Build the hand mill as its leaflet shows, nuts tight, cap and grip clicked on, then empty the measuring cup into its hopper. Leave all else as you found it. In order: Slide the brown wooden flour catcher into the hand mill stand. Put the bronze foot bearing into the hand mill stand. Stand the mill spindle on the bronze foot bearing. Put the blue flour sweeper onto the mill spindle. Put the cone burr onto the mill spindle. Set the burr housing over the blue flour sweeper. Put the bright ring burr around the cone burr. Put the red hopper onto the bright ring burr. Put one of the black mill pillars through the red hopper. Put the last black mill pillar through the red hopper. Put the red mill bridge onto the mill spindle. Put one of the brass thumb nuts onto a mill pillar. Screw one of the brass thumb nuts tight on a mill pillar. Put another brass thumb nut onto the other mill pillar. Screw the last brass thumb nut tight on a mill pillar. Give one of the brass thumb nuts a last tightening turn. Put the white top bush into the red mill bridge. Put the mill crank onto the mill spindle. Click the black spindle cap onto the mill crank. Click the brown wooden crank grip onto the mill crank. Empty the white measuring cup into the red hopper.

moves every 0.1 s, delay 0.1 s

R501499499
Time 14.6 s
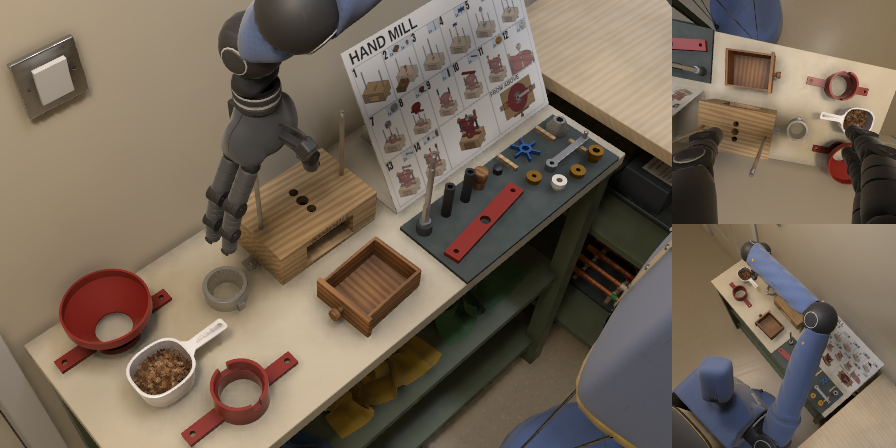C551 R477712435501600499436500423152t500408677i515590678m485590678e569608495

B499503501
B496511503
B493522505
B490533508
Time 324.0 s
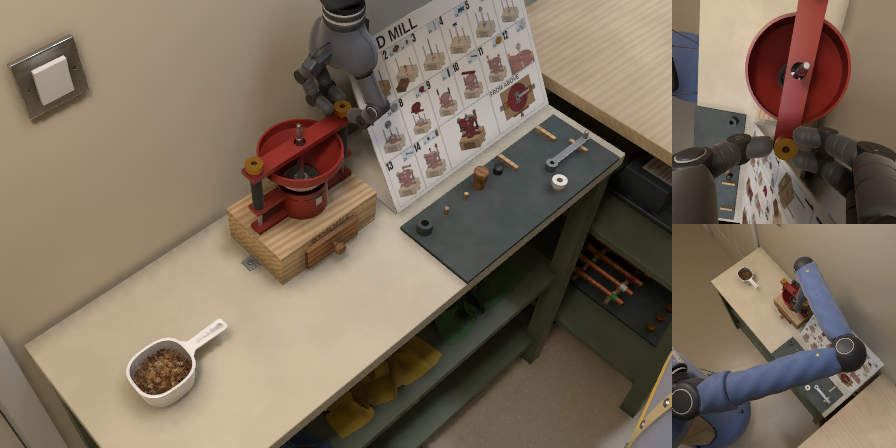C551 R503720485500600500422500562023t500475658i515520660m485521660e601599516

R501499499500458500500m500502500
R501498499500454500500
R501499500500455499500i500501500m500502500e497493497
R500499500501455500500e496498498
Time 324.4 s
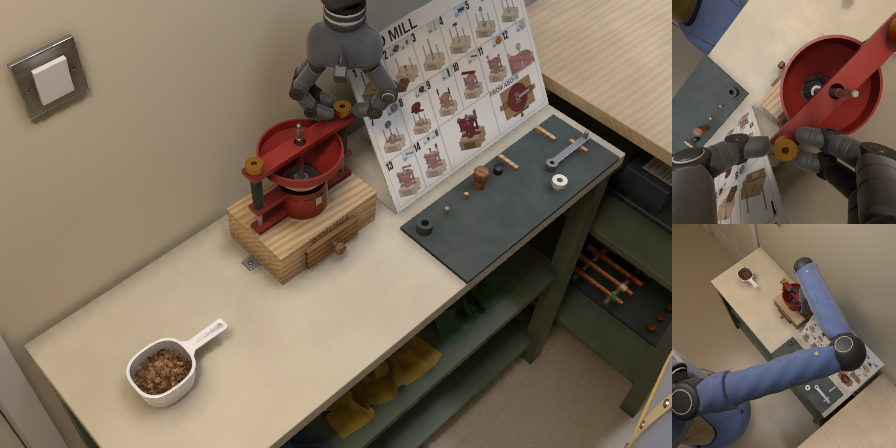C551 R503720485500600499400500505027t500474658i515523660m485523660e601596515

R499498499501454500500t500501500i500501500
R501499500500453500500
R500498500500452500500e498494497
R500498500500452500500
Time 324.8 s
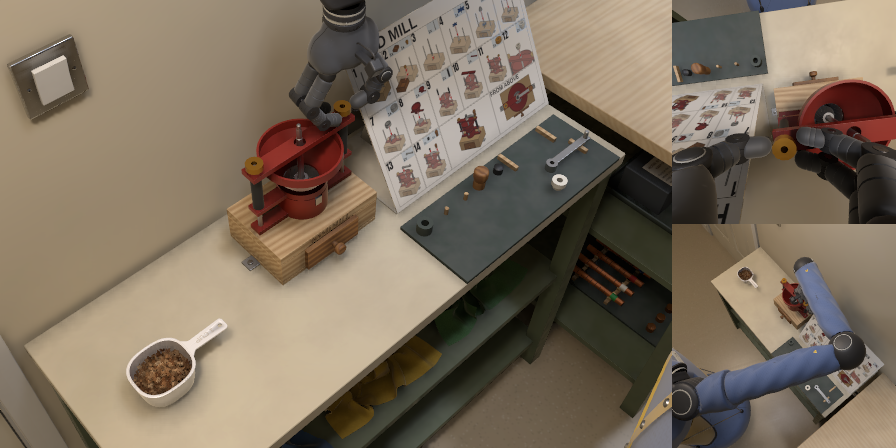C551 R503720485500600500420500440027t500474658i515523660m485524660e600594514

R499497498500465500500
R500499498500484500500
hold
hold
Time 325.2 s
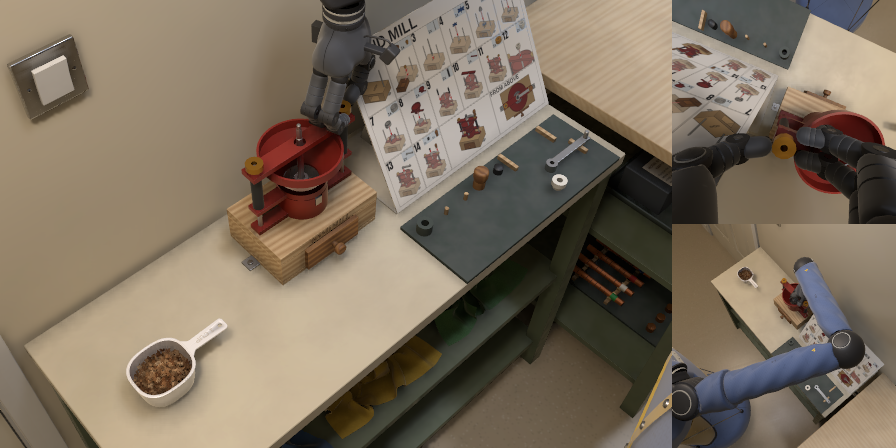C551 R503720485500600500452500413027t500474658i515524660m485524660e600592513

Rt500501500m500499500
R501498498500501500500t500505500i500495500m500495500
R501498498500502500500
R500499499500504500500t500499500m500495500
R500499498501505500500t500498500i500495500m500495500e497500499
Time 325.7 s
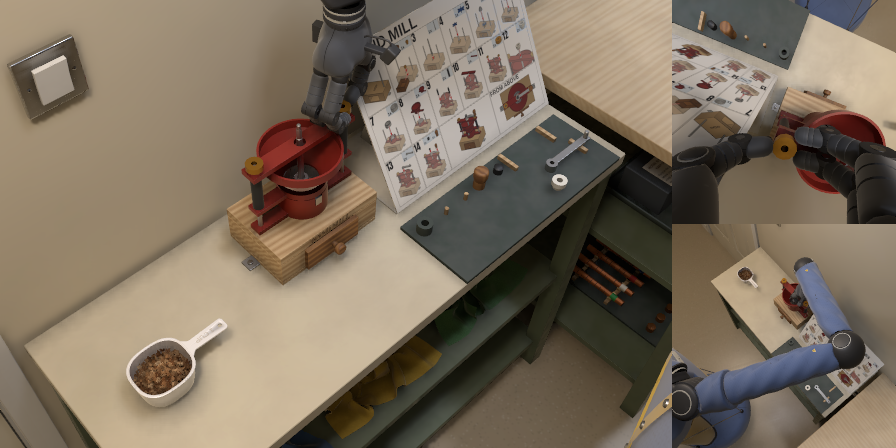C551 R503720485500600499450500413021t500477659i515520660m485521660e600592513

R500498498501506500500i500499501m500495500
R500498498500509500500t500502499i500499500m500499499
R501499499500514500500t500506497i500498498m500498498
R502499499500521500500t500509496i500495497m500496497
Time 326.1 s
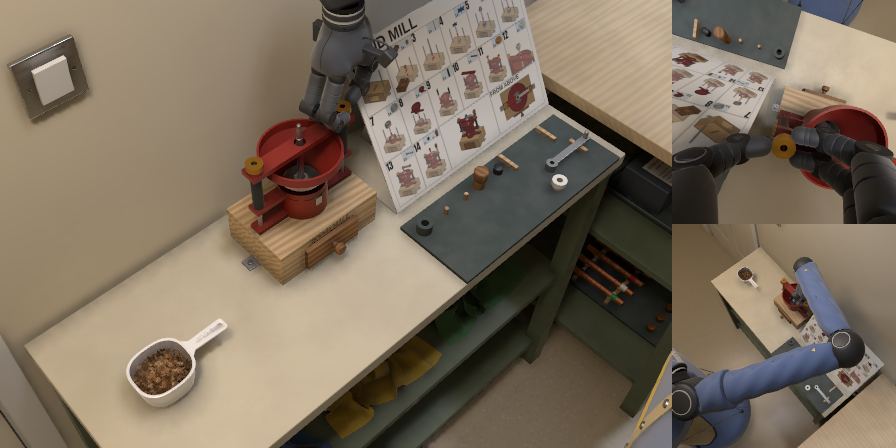C551 R503720485500600500442500419020t500475659i515518660m485517661e600592513

R501498498500532500500t500507497i500496498e499507502
R501498497500543500500
R501498497500548500500i500496498e501511504
R501498497500548500500t500507497i500495498m500494497
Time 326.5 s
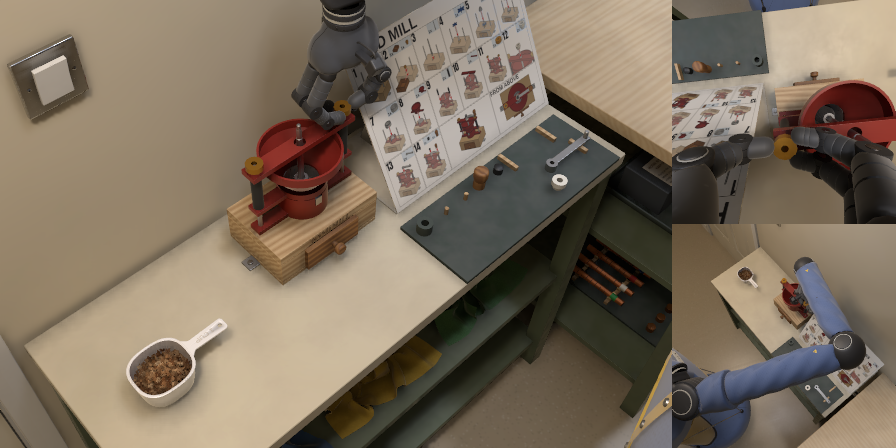C551 R503720485500600500412500453017t500478658i515517659m485518660e600595514

R500498497501548500500e502511504
R501498497501549500500t500508497i500494498m500492497
R500498496500549500500e501510503
R500498497500548500500e501509503
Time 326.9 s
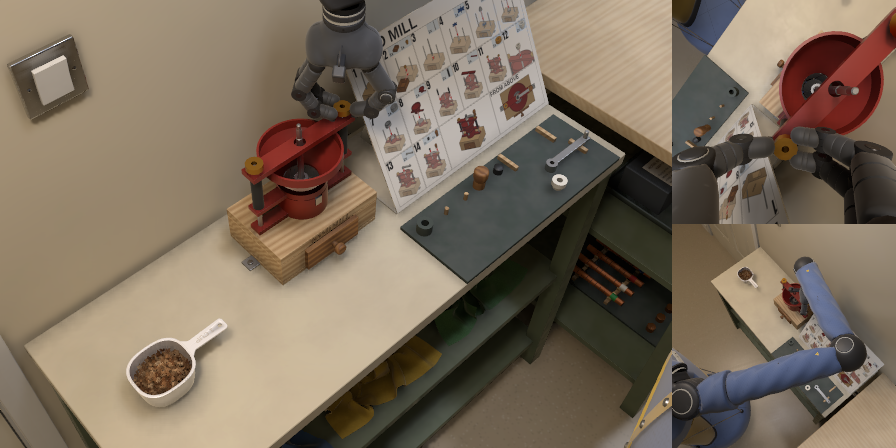C551 R503720485501600500403501524016t500479658i515517659m485518660e601599516

R500498497501542500500
R500498497501524500500
R500498497500508500500
hold
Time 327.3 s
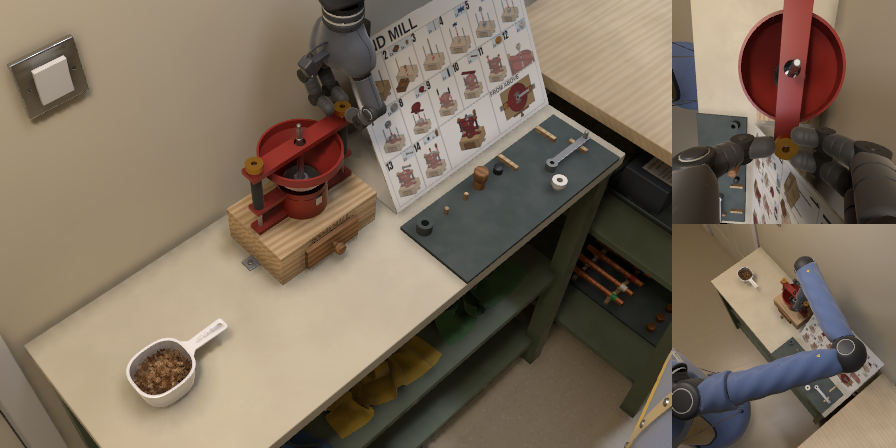C551 R503720485501600500432501573016t500479658i515517660m485518660e601602516

hold
R500498498500500500500
hold
hold
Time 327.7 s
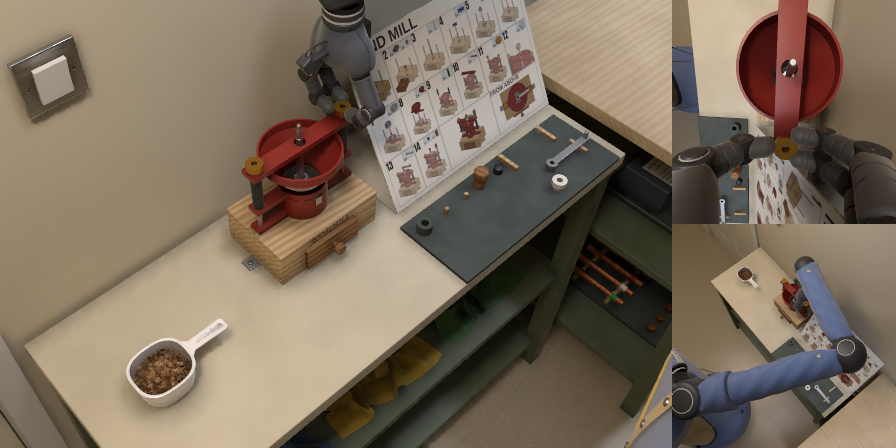C551 R503720485501600499433501574016t500479658i515517660m485518660e601602516

hold
R500498498501498500500t500505497i500495497m500493497
R500498497501496500500t500502499i500498499m500498499
R500498497500495500500t500499500i500501500m500501500
R501498497500492500500t500498500i500502500m500502500
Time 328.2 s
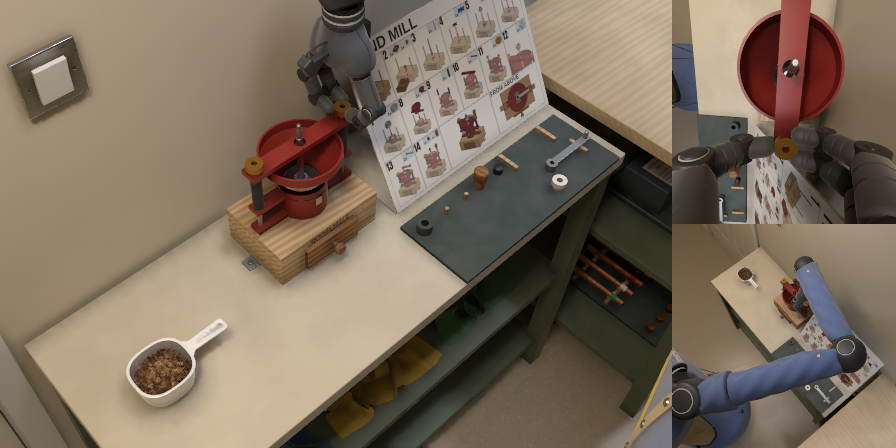C551 R503720485501600500431501572017t500478658i515518660m485519660e601602516

R501498497500487500500t500497500i500503500m500503500
R500499498500479500500t500496500i500504500m500504500
R500499499500467500500t500497500e500495499
R500499499500457500500
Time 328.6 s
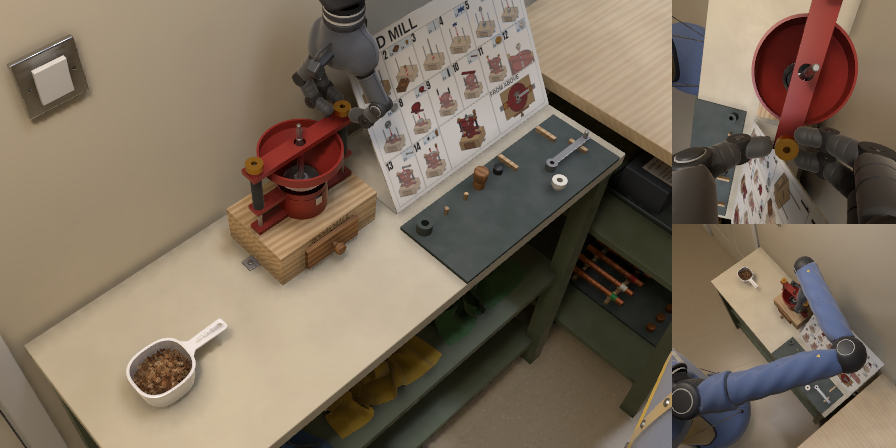C551 R503720484501600499415501553025t500475658i515522660m485523661e601602516

R500498499500452500500i500502500m500501500e499493498
R501498500500452500500
R501498500500452500500t500501500m500500499e498492497
R500499500500452500500t500501500
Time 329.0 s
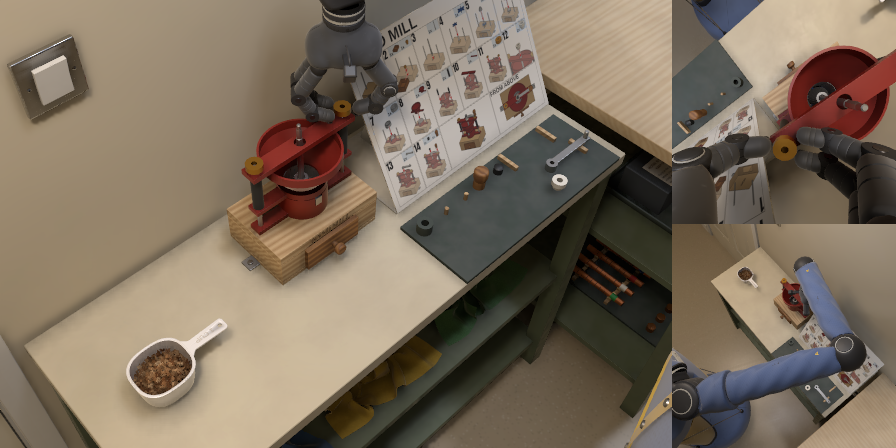C551 R503720485501600500401501486028t500474658i515524660m485524661e601598515

R499498500500452500500e498491497
R500498500500453500500
R500498499500454500500e498492497
R500498499500468500500
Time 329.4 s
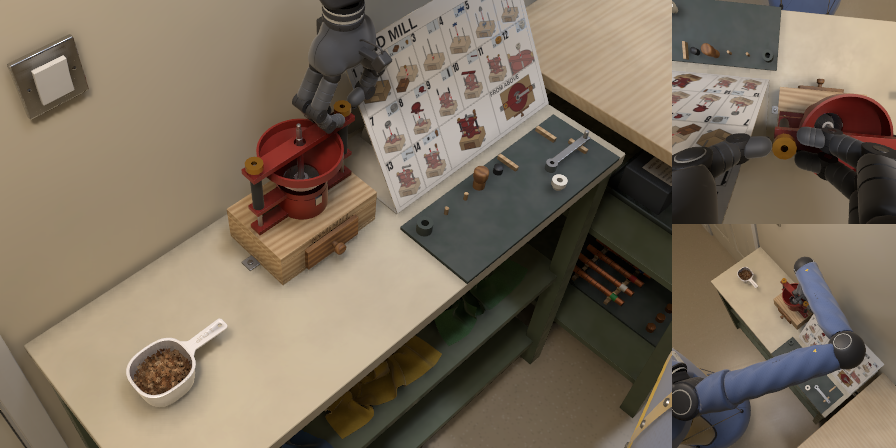C551 R503720485501600499435500424027t500475658i515524660m485524660e600594514

hold
R500499498500498500500
hold
Rt500502500i500497500m500498500
Rt500505500i500495500m500495500
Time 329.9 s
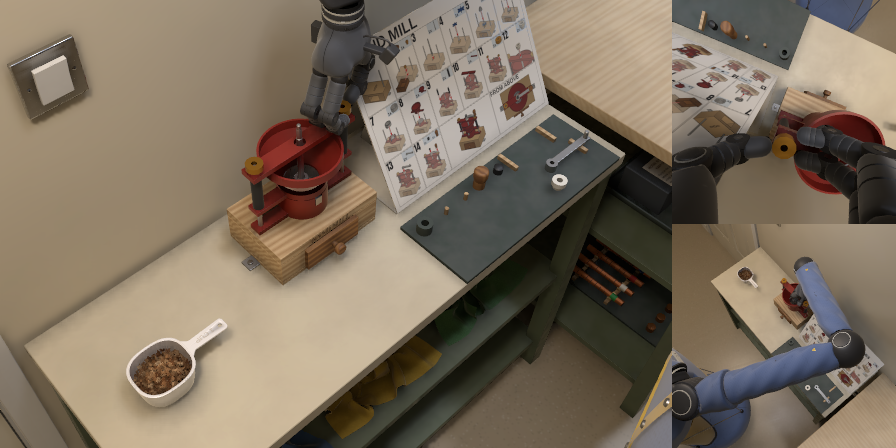C551 R503720485501600499451500413027t500475658i515524660m485524660e599592513

R501498499501502500500i500495500
R501498499501503500500t500499500i500495500m500495500
R500499498500504500500i500495500m500495500
R500499497500506500500t500501499i500499499m500499500
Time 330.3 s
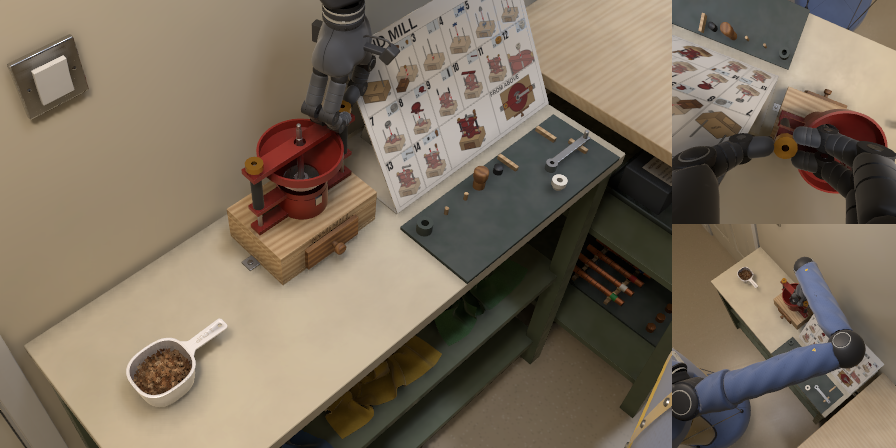C551 R503720486501600500449500414020t500477659i515519660m485519660e599592513

R501499498500509500500t500506498i500498499m500499499
R501499499500513500500t500509496i500497497m500497497
R501498498500519500500t500509495i500495497m500495497e501505502
R501498497500530500500t500509496i500494497m500494497
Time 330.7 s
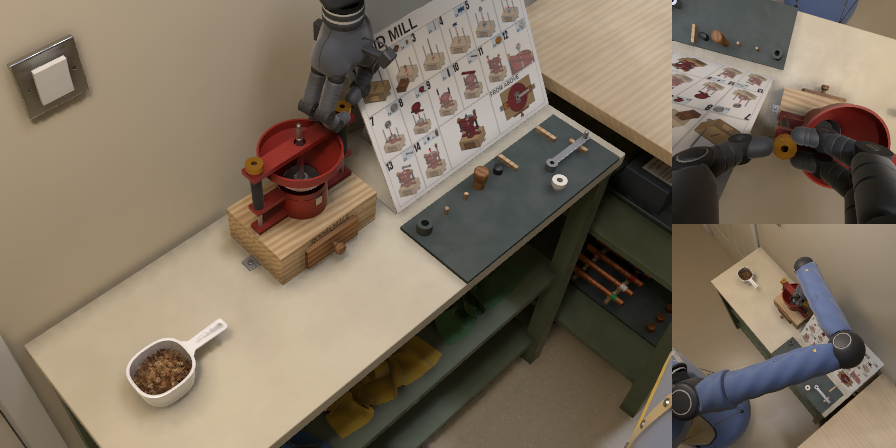C551 R503720485501600500438500422018t500478658i515517660m485518660e600593514

R500498497501541500500m500494498e503509504
R501498497501547500500
R501498496501549500500e502510504
R500498497500549501500e502509503
